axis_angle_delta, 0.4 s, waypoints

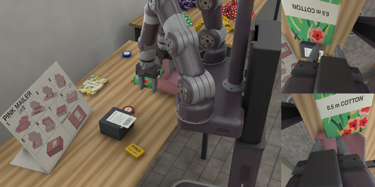R 271 -231 177, 0 0 -100, 97 -24 0, 51. L 308 -59 176, 1 3 -100, -98 19 0, 51. Base. Camera -73 1120 1076, 27 -75 -60, -95 -30 -5

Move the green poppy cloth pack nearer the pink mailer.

right position: -6.8 -14.2 0.1; rotation: 0.38 -0.91 0.18 0.4; gripper: 5.1
left position: -6.4 -15.5 0.1; rotation: -0.54 0.09 -0.83 2.9; gripper: 5.0
base: 0.0 0.0 0.0
